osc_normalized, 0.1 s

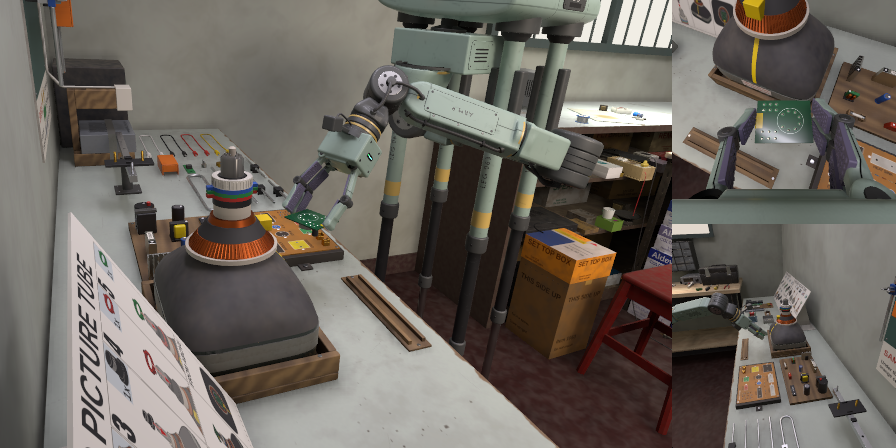R 676 136 906, 67 4 -74, 7 -100 0, 69. Base. Camera 1225 697 1209, -68 -63 -38, -70 71 8

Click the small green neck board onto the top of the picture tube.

[0.023, 0.009, 0.105, -0.001, 0.001, 0.124, 0.02, 0.000, 0.000, 0.000]
